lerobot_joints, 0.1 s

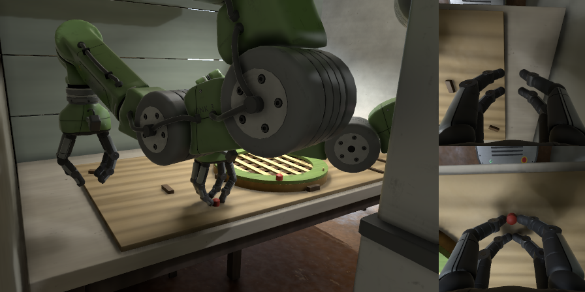R joints -35 -15 57 71 121 147 65, 402 26 29, 0 0 -100, 0 100 0, 16, tips 18 -16 147, 18 16 147, -18 7 147, -18 -7 147. L joints 15 -28 89 56 112 157 8, 446 293 113, 0 0 -100, 0 100 0, 24, tips 19 20 146, 18 -20 147, -18 -20 146, -18 20 147. Torso joints 675. Base. Camera -240 411 350, 82 -51 -25, -52 -85 3
{"right_j1.pos": -34.7, "right_j2.pos": -15.4, "right_j3.pos": 57.0, "right_j4.pos": 71.0, "right_j5.pos": 120.5, "right_j6.pos": 147.2, "right_j7.pos": 65.2, "right_grip.pos": 13, "right_thumb_x.pos": 18.1, "right_thumb_y.pos": -15.7, "right_thumb_z.pos": 147.1, "right_index_x.pos": 18.4, "right_index_y.pos": 16.2, "right_index_z.pos": 146.7, "right_middle_x.pos": -18.4, "right_middle_y.pos": 7.2, "right_middle_z.pos": 146.9, "right_ring_x.pos": -18.4, "right_ring_y.pos": -6.9, "right_ring_z.pos": 147.0, "left_j1.pos": 14.7, "left_j2.pos": -27.9, "left_j3.pos": 88.7, "left_j4.pos": 55.6, "left_j5.pos": 112.5, "left_j6.pos": 156.7, "left_j7.pos": 7.7, "left_grip.pos": 19, "left_thumb_x.pos": 18.5, "left_thumb_y.pos": 19.9, "left_thumb_z.pos": 146.4, "left_index_x.pos": 18.4, "left_index_y.pos": -20.1, "left_index_z.pos": 146.8, "left_middle_x.pos": -18.4, "left_middle_y.pos": -19.9, "left_middle_z.pos": 146.4, "left_ring_x.pos": -18.4, "left_ring_y.pos": 19.9, "left_ring_z.pos": 146.6, "t1.pos": 675.2, "forward.pos": 0.0, "left.pos": 0.0, "turn_left.pos": 0.0}

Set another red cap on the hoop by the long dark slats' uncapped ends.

{"right_j1.pos": -34.7, "right_j2.pos": -15.4, "right_j3.pos": 56.9, "right_j4.pos": 71.1, "right_j5.pos": 120.6, "right_j6.pos": 147.2, "right_j7.pos": 65.2, "right_grip.pos": 0, "right_thumb_x.pos": 18.1, "right_thumb_y.pos": -5.7, "right_thumb_z.pos": 143.1, "right_index_x.pos": 18.4, "right_index_y.pos": 3.2, "right_index_z.pos": 141.7, "right_middle_x.pos": -18.4, "right_middle_y.pos": -2.8, "right_middle_z.pos": 140.9, "right_ring_x.pos": -18.4, "right_ring_y.pos": 3.0, "right_ring_z.pos": 140.9, "left_j1.pos": 14.7, "left_j2.pos": -27.9, "left_j3.pos": 88.7, "left_j4.pos": 55.5, "left_j5.pos": 112.5, "left_j6.pos": 156.7, "left_j7.pos": 7.7, "left_grip.pos": 19, "left_thumb_x.pos": 18.5, "left_thumb_y.pos": 20.5, "left_thumb_z.pos": 146.5, "left_index_x.pos": 18.4, "left_index_y.pos": -21.0, "left_index_z.pos": 147.2, "left_middle_x.pos": -18.4, "left_middle_y.pos": -19.2, "left_middle_z.pos": 146.2, "left_ring_x.pos": -18.4, "left_ring_y.pos": 19.6, "left_ring_z.pos": 146.7, "t1.pos": 675.2, "forward.pos": 0.0, "left.pos": 0.0, "turn_left.pos": 0.0}
